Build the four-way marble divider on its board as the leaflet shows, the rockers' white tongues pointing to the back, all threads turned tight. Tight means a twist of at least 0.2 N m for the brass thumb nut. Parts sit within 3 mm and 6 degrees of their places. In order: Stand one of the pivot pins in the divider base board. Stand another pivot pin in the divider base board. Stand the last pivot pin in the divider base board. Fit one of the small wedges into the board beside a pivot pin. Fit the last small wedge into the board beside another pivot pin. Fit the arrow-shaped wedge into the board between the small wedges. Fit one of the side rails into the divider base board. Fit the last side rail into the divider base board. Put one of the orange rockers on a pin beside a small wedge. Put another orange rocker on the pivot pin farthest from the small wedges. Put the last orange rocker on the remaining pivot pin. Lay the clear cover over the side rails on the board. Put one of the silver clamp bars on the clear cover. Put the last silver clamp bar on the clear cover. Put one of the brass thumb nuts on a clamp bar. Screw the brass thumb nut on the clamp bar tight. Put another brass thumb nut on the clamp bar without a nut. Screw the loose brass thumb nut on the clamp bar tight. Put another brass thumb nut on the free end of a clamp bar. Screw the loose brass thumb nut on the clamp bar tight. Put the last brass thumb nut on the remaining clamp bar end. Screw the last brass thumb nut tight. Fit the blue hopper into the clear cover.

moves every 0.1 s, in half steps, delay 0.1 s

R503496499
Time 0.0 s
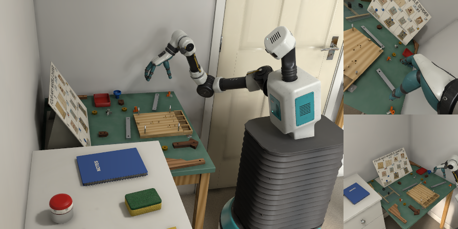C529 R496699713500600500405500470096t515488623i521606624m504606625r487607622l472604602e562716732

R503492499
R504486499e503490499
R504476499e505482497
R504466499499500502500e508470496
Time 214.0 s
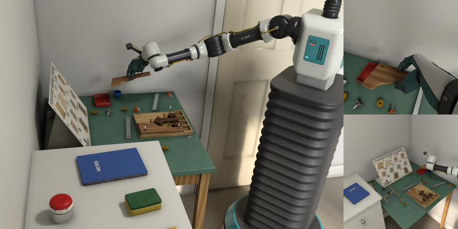C529 R461700715461592494486500599038t515522624i523573625m506577626r490543556l478542551e562652708

hold
hold
hold
hold
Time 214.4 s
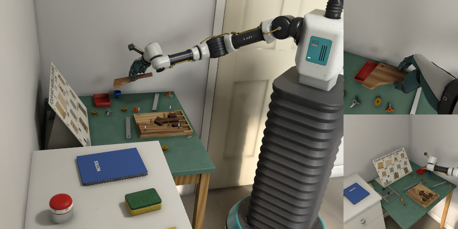C529 R462701715461592494486500599038t515522624i523573625m506577626r490543556l478542551e565652707

hold
hold
hold
hold
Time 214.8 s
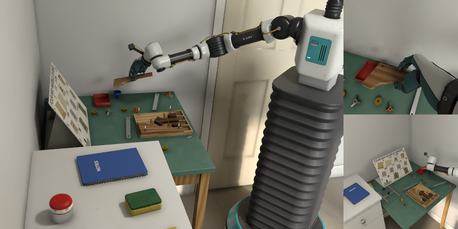C529 R462700715461592495486500599038t515522624i523573625m506577626r490543556l478542551e565652708

hold
R526502473503496505500
R552510443503492511500
R578518416503488516500
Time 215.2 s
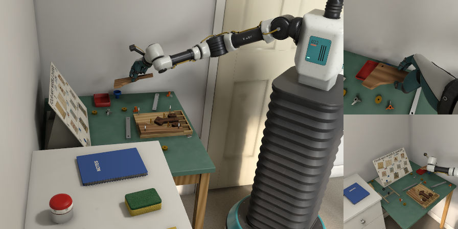C529 R464701711459591495485499599038t515522624i523573625m506577626r490543556l478542551e566652709

R588524403503488518500
R593528394503486518500
R589530394503486518500
R580530404501486517500
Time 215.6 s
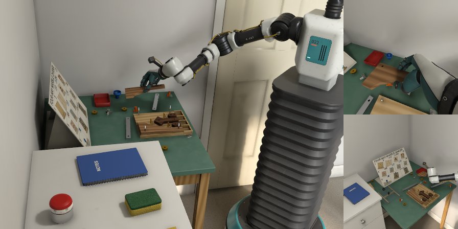C529 R481706693449586493477494597038t515522624i523573625m506577626r490543556l478542551e574653720

R569534417499488516500
R547540446
R524544472
R506530489t500518496i500499500m500484494
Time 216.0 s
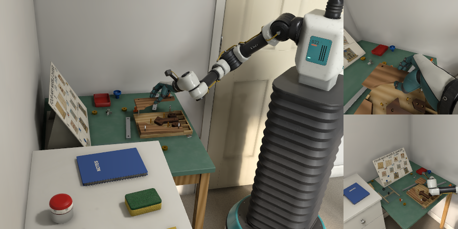C529 R492714679442581490471491595038t515522624i523573625m506577626r490543556l478542551e586670714

hold
hold
hold
hold
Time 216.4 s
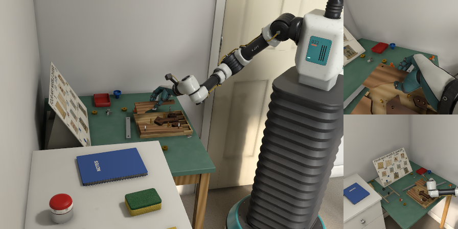C529 R492717678442581490471492595038t515522624i524573625m506576625r490543556l478542551e588674711

hold
hold
R501498498
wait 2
R501496498501500503500
hold
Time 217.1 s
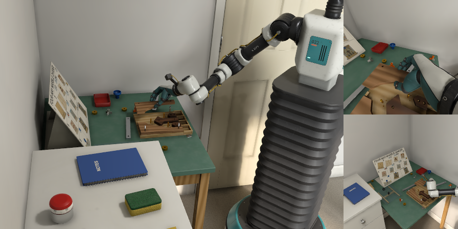C529 R492717678442581490471492595038t515522624i524573625m506576625r490543556l478542551e588674711

R500498500500500500500
R502500501496498499500
R502504501492498498500
R502506501492498498500
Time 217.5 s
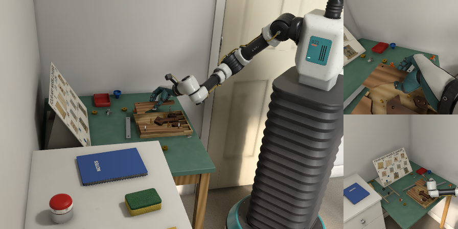C529 R492718678442581488470493595038t515522624i524573625m506576625r490543556l478542551e588674711

R500504500
R500504500
R503504499
R503502499502498501500
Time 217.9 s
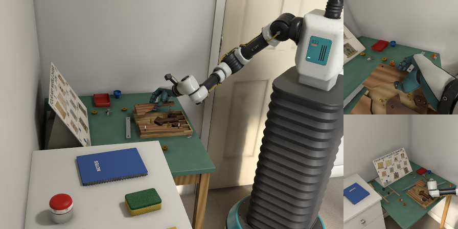C529 R492719678443581486470496595038t515522624i524573625m506576625r490543556l478542551e588673713

R503500499
R501500498500500500500
R501500496500502500500
hold
